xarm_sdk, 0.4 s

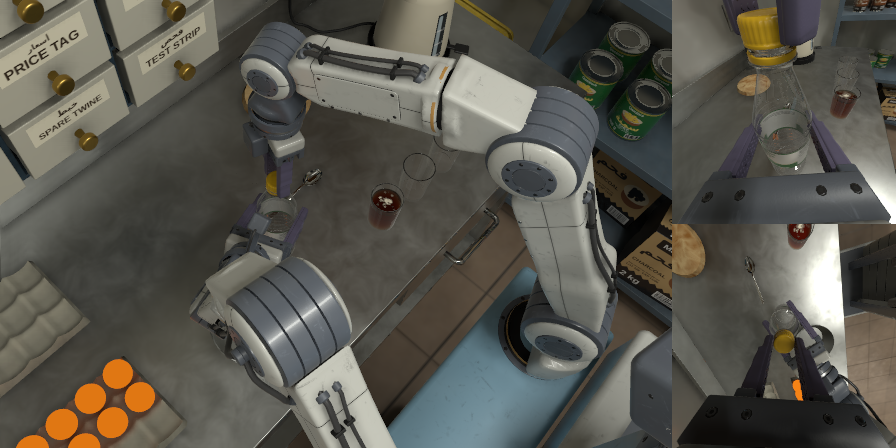R 703 -54 1140, 0 0 -100, -94 35 0, 30. L 710 -71 1022, 36 -83 -43, -92 -40 0, 61. Camera 365 294 1929, 26 -39 -88, -74 -67 8
right.set_servo_cartesian([702.8, -53.9, 1140.4, 179.9, -0.2, -110.3])
right.set_gripper_position(324)
left.set_servo_cartesian([709.9, -70.9, 1022.3, 180.0, -64.8, -66.5])
left.set_gripper_position(648)

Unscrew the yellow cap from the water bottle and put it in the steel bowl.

right.set_servo_cartesian([702.8, -53.9, 1143.0, 179.9, -0.1, -54.0])
right.set_gripper_position(218)
left.set_servo_cartesian([709.9, -70.8, 1022.3, 180.0, -64.9, -66.6])
left.set_gripper_position(543)
